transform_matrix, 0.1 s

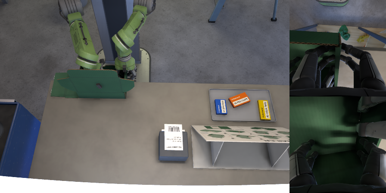R 511 23 851, 1 23 -97, -1 97 23, 115, tips 19 -67 146, 18 64 147, -18 64 147, -18 -66 146. L 440 98 851, 9 -2 -100, -3 100 -2, 7, tips 18 12 143, 18 -12 143, -18 -13 143, -18 11 143. Base. Camera 1077 210 1898, -45 -1 -89, -2 100 0
right matrix: -1.000 -0.007 0.009 0.511 -0.005 0.973 0.229 0.023 -0.011 0.229 -0.973 0.851; gripper: 0.115; thumb: 0.019 -0.067 0.146; index: 0.018 0.064 0.147; middle: -0.018 0.064 0.147; ring: -0.018 -0.066 0.146
left matrix: -0.996 -0.028 0.087 0.440 -0.029 0.999 -0.017 0.098 -0.087 -0.019 -0.996 0.851; gripper: 0.007; thumb: 0.018 0.012 0.143; index: 0.018 -0.012 0.143; middle: -0.018 -0.013 0.143; ring: -0.018 0.011 0.143
base: 0.000 0.000 0.000

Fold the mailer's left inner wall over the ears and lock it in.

right matrix: -1.000 -0.009 0.006 0.510 -0.007 0.966 0.259 0.024 -0.008 0.259 -0.966 0.845; gripper: 0.110; thumb: 0.018 -0.060 0.148; index: 0.018 0.066 0.146; middle: -0.018 0.066 0.146; ring: -0.018 -0.062 0.147
left matrix: -0.996 -0.027 0.088 0.440 -0.029 0.999 -0.015 0.098 -0.087 -0.017 -0.996 0.852; gripper: 0.010; thumb: 0.018 0.014 0.143; index: 0.018 -0.014 0.143; middle: -0.018 -0.015 0.143; ring: -0.018 0.011 0.142
